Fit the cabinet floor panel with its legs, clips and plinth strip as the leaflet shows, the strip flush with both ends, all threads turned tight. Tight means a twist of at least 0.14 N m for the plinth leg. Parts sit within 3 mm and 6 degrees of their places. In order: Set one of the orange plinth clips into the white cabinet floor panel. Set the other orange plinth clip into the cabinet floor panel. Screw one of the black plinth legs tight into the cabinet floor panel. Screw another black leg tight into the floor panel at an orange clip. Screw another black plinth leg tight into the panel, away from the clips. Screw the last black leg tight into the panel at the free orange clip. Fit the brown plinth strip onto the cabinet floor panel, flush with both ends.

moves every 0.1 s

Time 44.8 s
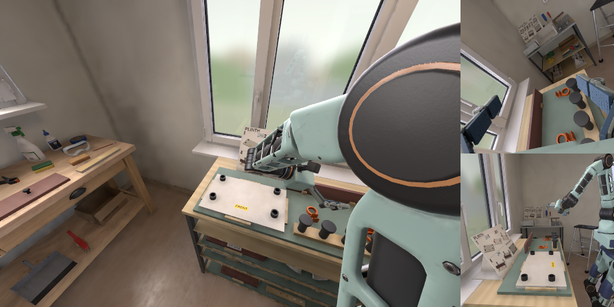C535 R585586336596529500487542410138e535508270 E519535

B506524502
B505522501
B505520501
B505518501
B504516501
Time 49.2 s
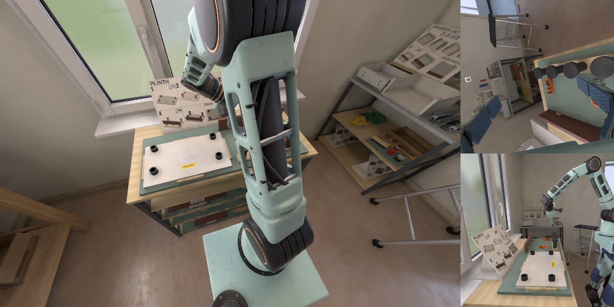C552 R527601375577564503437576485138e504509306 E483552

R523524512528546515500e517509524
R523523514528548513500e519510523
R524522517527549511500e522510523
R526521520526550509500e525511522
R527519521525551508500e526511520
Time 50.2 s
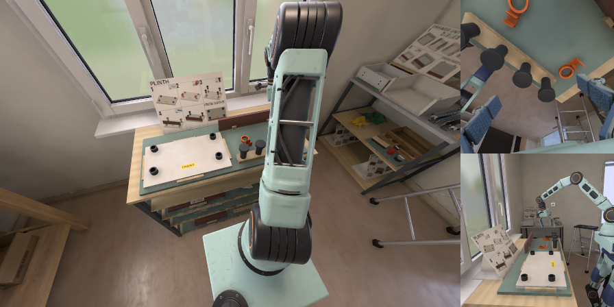C552 R558621396520596482540508591138e531521328 E483552

R533506519513540504500e526509505
R532504517512536504500e524508503
R530503514510532504500e522507501
R526501511508528504500e519506500
R522501509507522503500e515505500
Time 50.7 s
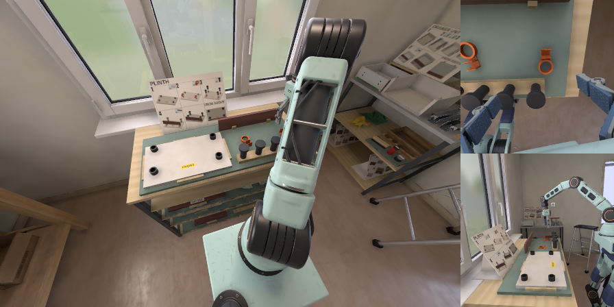C552 R575623405503600495588500547138e544526330 E483552

R518501507505517502500e511503499
R512500504503512501500e508502499
R507500503502506501500e505501499
hold
hold
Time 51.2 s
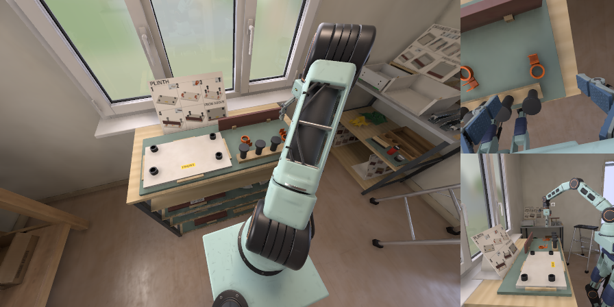C552 R581623407500600500596500529138e548528330 E483552

hold
R500505499500500500460
R500513499500500500460
R500525500500500500460
R500534500501499500460
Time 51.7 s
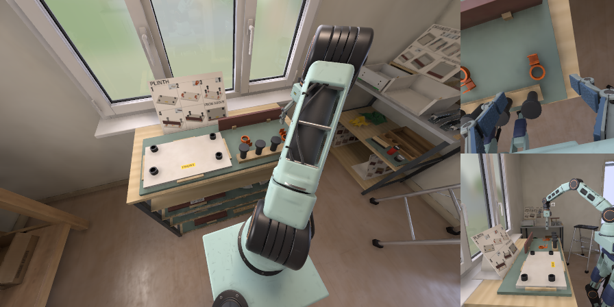C552 R581629407500600500596500529114e549529331 E483552

R500538499501499500462
R500536499
R500527500
R500516500
R500507499
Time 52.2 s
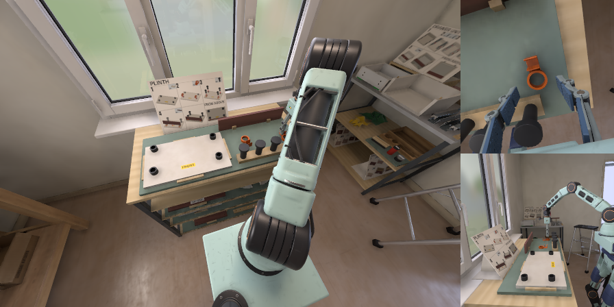C552 R581646407499600501595500530076e550534335 E483552

R500502500
hold
hold
R500505500500499500490
R500511500
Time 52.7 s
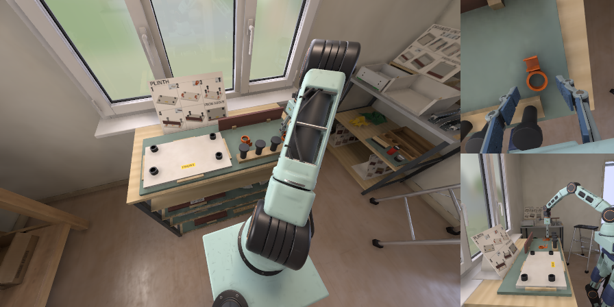C552 R581648407500600501595500531070e550535336 E483552

R500518500
R500523500
R500521500
R500513500
R499506500
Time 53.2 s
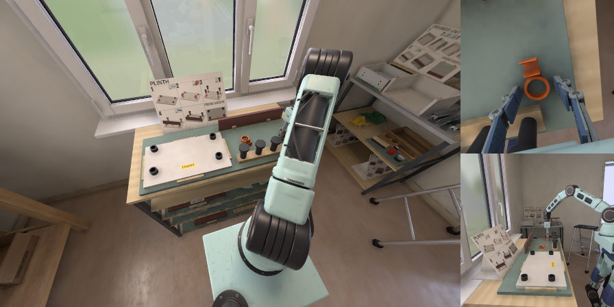C552 R581657407499600501595500531066e551540338 E483552

hold
hold
R501499500500500499470
hold
hold
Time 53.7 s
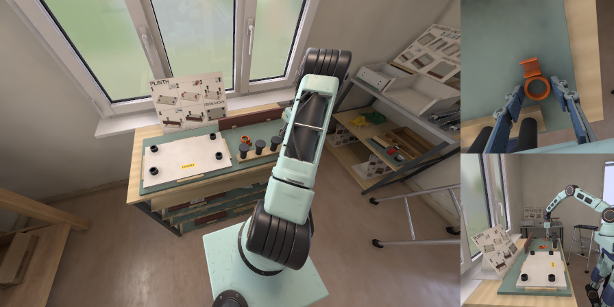C552 R581657407500600501595499531050e551540339 E483552

hold
hold
hold
hold
hold
R500495501500498500500e504497496
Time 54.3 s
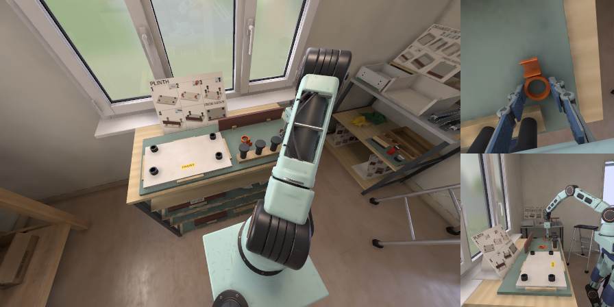C552 R581657407500600501595499531047e551540339 E483552

R499488500500496500500
R499478500500492501500
R497470499500487501500
R495464498500484500500
R491462496500482500500
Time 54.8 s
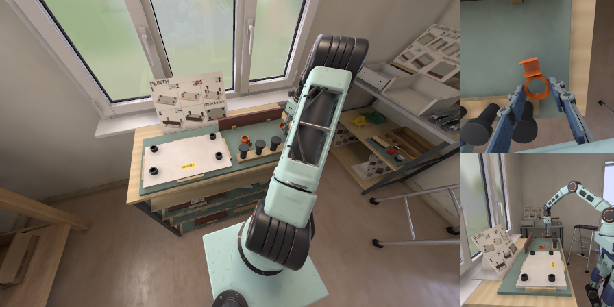C552 R579642406500600501586499551047e551533333 E483552

R486462495499481500500
R481466493499482500500
R475472492499482500500
R469477489499482501500
R465485488500482501500
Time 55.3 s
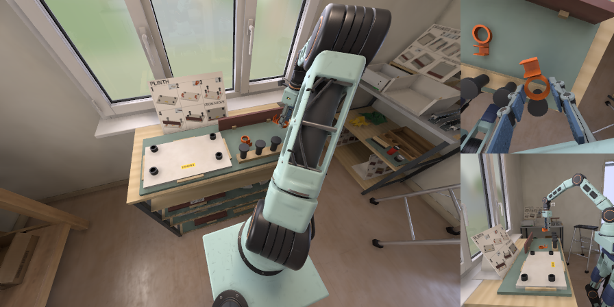C552 R566626402500600501563499578047e545521324 E483552

R463492487500481500500
R462498487499481500500e490487487
R461501486499482500500e492489488
R463502486500483501500
R462501486500482501500
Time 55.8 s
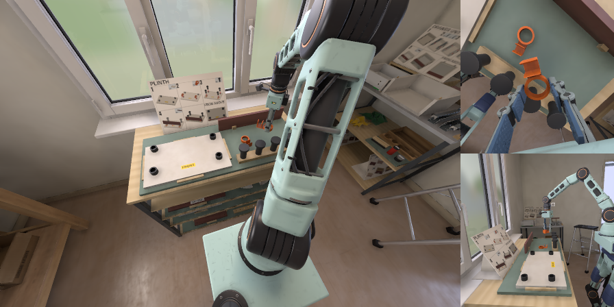C552 R545625394500600501532499595047e539514317 E483552

R462501487500482500500
R462502487499482500500
R462502487499481501500
R463501487500482500500
R461502486500482500500
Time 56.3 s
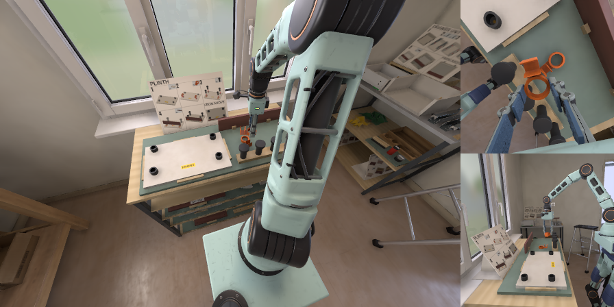C552 R523626387500600501497499600047e532510312 E483552

R462502486500482501500
R462502487499482501500
R462501487499482500500
R461502487500481500500e493499497
R462502487500482501500e494499498
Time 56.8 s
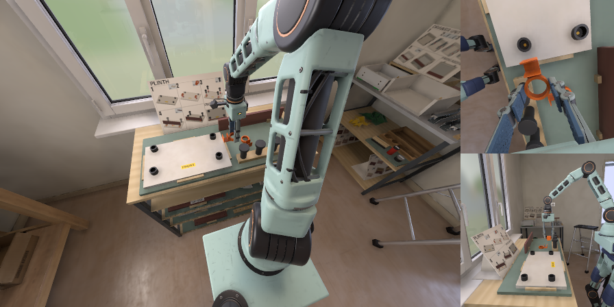C552 R502627379500600501462500592047e527508310 E483552

R463501486500482501500e493499499
R462501487500482500500
R462502486500482500500
R462502486499482501500
R462502487500482501500
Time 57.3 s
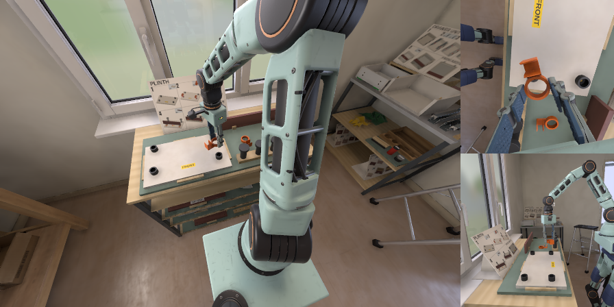C552 R481628372500600500433500574047e522508310 E483552

R462502487500482500500
R461502486500481500500
R461502487500481500500
R462501487500482501500e490506508
R462501487500482501500e490507509
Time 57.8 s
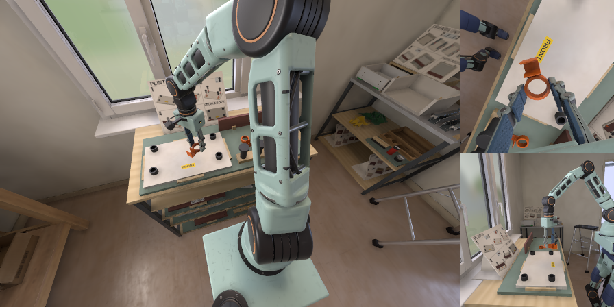C552 R459629364500600500411500546047e515511314 E483552

R462502487500482501500e487508509
R461502487500481500500e484508509
R462502487500482500500e484509509
R462502487500482501500e483510509
R462502487500482501500e482511509
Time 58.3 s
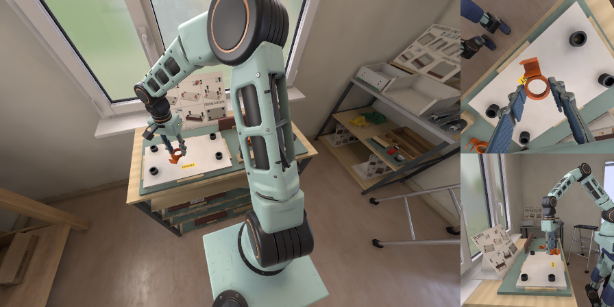C552 R438630357499600500401499512047e506516319 E483552

R462503486500481501500e480512509
R463507486500482500500e479514510
R464510488501482500500e478516511
R470516490501483501500
R478521492500485501500
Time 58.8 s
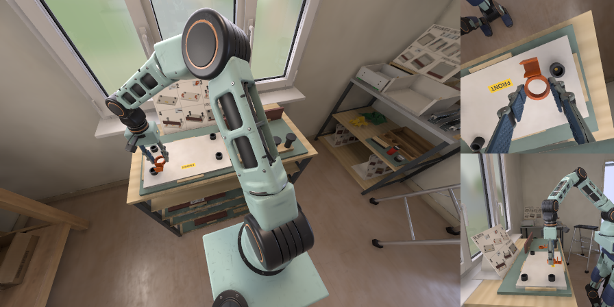C552 R419636350500600501402500478047e495524324 E483552

R488518496500489501500
R496513499500494501500
R500506500
R501502500500499500500
R500500500
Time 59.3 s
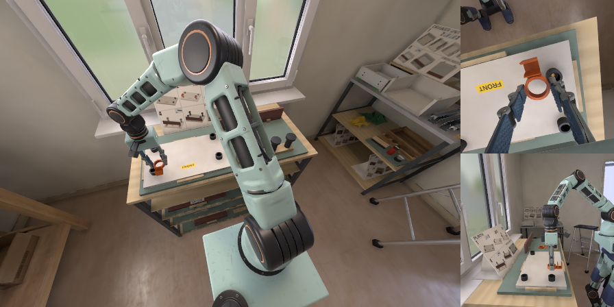C552 R417641349499600501405499469047e491528327 E483552

hold
hold
R496501499
R490503497500501499500
R482505495
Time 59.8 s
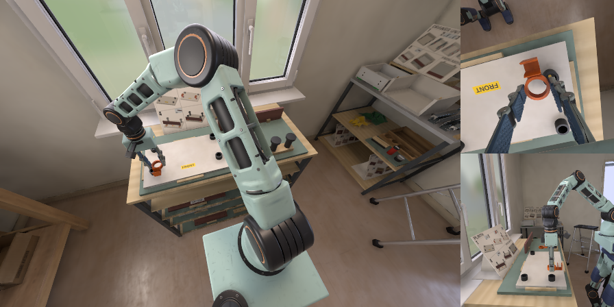C552 R414642348500600500405500470047e489529327 E483552

R478507494500500499500
R482508495500500499500
R490508497
R496509499
R499510500
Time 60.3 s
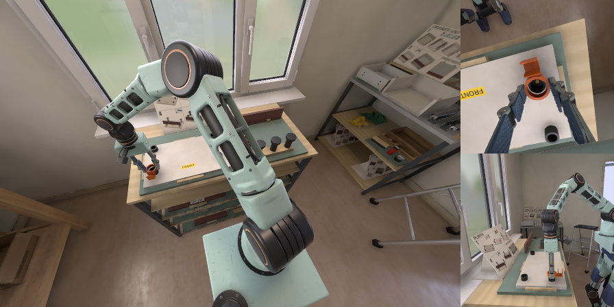C552 R407647347501600500404501470047e482534327 E483552

R500511500
R500512500
R500511500
R500509500
R501506500
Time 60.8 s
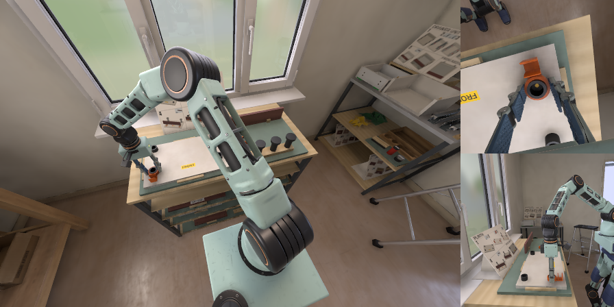C552 R407653347501600500404501470047e480537328 E483552

hold
R500500500
hold
R499500500500500500517
hold
hold
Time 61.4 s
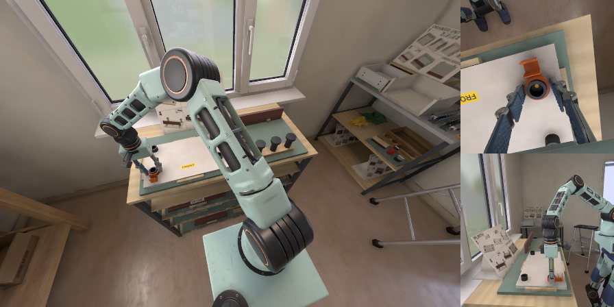C552 R407653347501600500404501470057e480537328 E483552

hold
R501499500
R500494500
R500487500500500500512
R503476501501500501500e512487496
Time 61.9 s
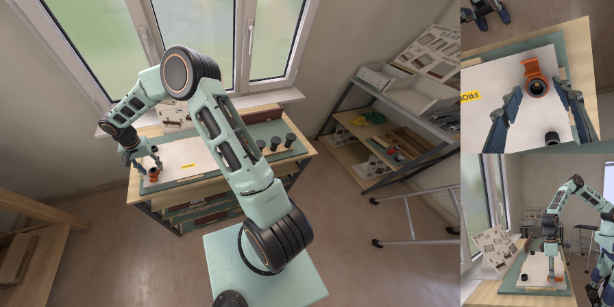C552 R407650347501600500405501470064e481536327 E483552

R508470504503500503500e520478493
R522474512507499507500e532469489
R537482519510498509500
R545492522511498509500
R546498524511499508500
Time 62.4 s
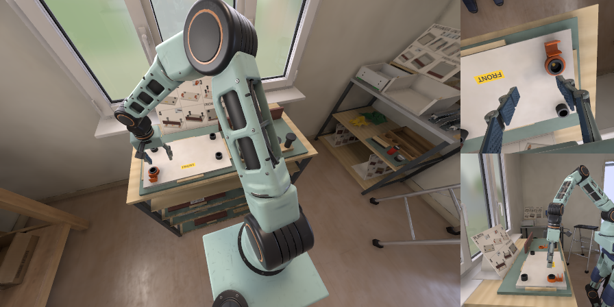C552 R422638354488598515406493468076e498519320 E483552

R547501524510499506500
R547501523510499504500
R547501523509499502500
R546500523508499500500e517490488
R547501524506499499500
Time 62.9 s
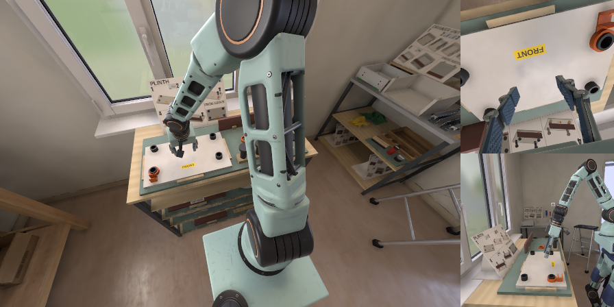C552 R448639367480593532407492464076e511509310 E483552

R547501524505500498500
R547501523503500497500
R547501523502499496500
R547501523500499496500
R547501523499499497500
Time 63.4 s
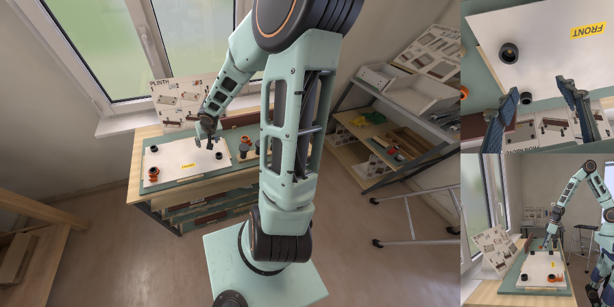C552 R474639380484592536407499462076e522509310 E483552

R546501522499499497500
R546501522498499497500e536509510
R546501523498499498500e540511510
R547501524499499499500e539512507
R545501523500498500500
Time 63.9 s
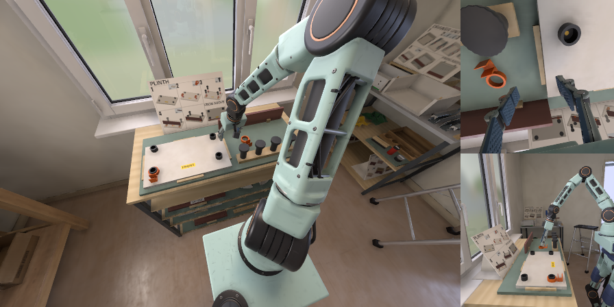C552 R500640393487593533408501460076e543514315 E483552

R546502522500498500500
R542505520501499501500
R534509517502499501500
R522512511
R510511506501499500500
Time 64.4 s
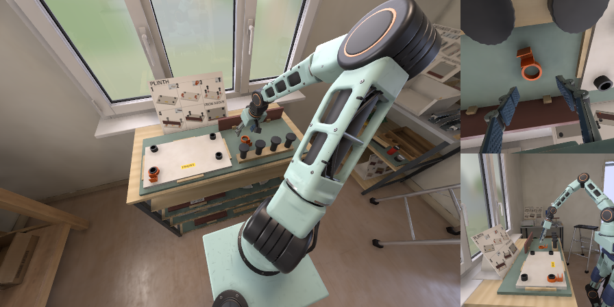C552 R520644403485593534409500458076e559522318 E483552

R502507501
hold
hold
hold
R500505501500500500490
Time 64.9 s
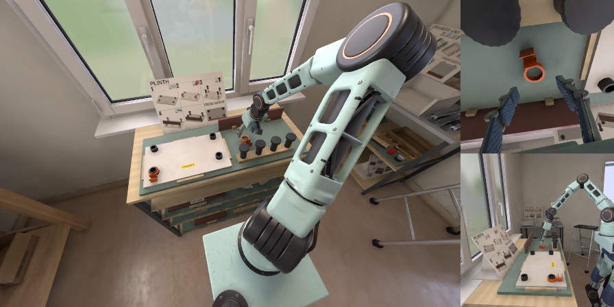C552 R521645403484593534410501457076e559523318 E483552

R500510501
R500518501
R501523500
R500520500500499500500
R500512500
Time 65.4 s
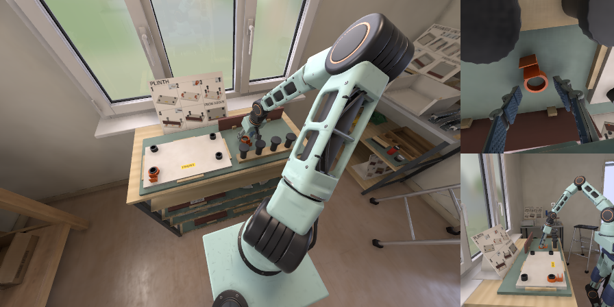C552 R521655403484593534410500456066e558526324 E483552

R501506500
hold
hold
R500500500500500500470
hold
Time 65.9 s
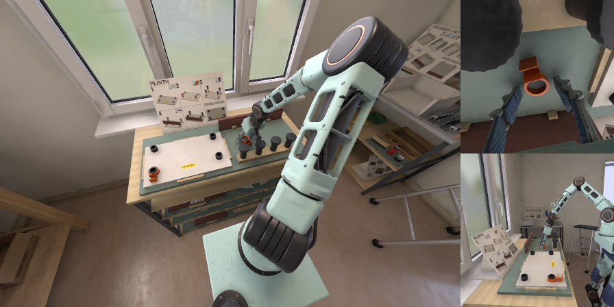C552 R521656403484593534410501456063e558527325 E483552

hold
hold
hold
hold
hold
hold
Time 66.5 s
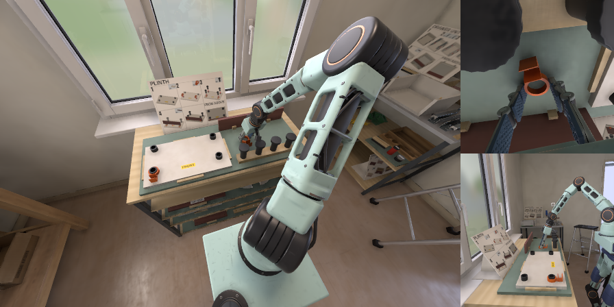C552 R521656403484593534410501456047e558527325 E483552

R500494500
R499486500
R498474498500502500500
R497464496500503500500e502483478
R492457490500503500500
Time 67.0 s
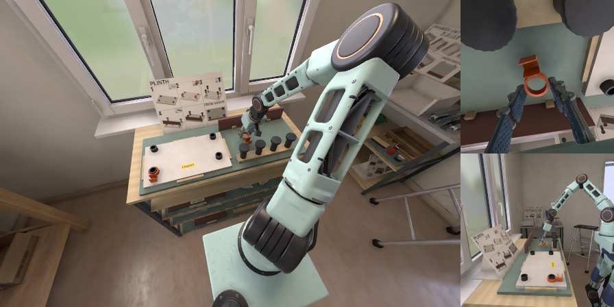C552 R520645403485593535409501458048e558522318 E483552

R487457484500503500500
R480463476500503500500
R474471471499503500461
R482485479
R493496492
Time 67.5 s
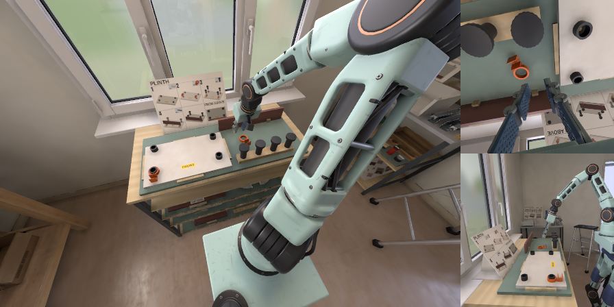C552 R511627391487593536407501463026e549509303 E483552

hold
hold
hold
R502503504500499500540
R506508510500498500540
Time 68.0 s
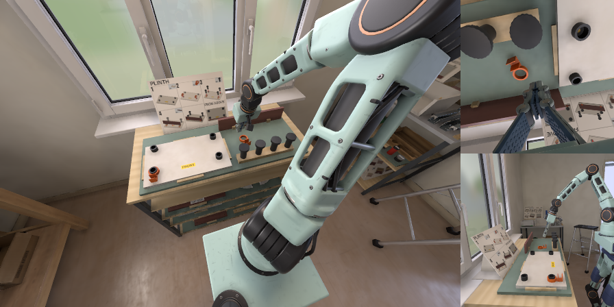C552 R511628391487593535407501463000e550509304 E483552

R511516518500496500540
R515523524500493500540
R515529526500493501540
R514530523501494501540
R508524514501495500530
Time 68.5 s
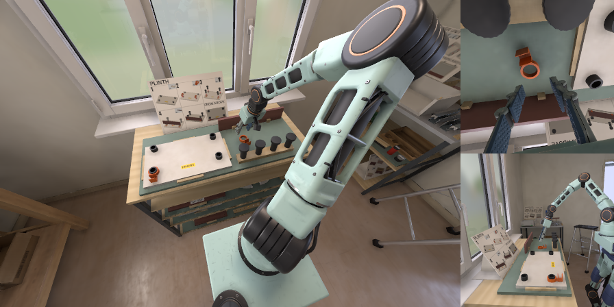C552 R518641403482593533412500453061e560522317 E483552

R503516505501497499500
R501507501
R501501500500499500500
hold
R500500500
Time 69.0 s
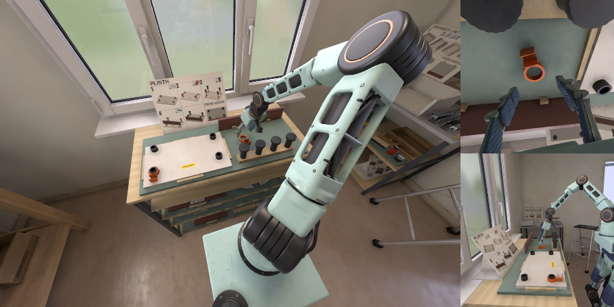C552 R519645405481593533414500450076e562525320 E483552

R500501500500501500490
R500505500
R500510500
R500518500
R501523500
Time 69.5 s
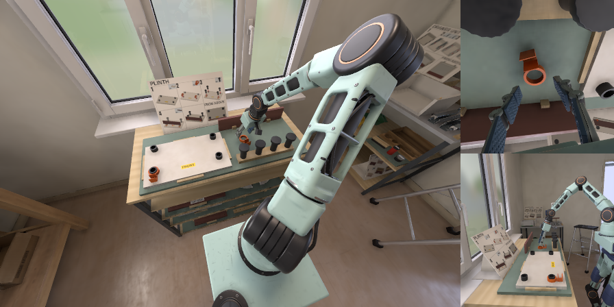C552 R519650405481593533413500450066e561527322 E483552

R501520501
R500513500
R500506500
hold
hold
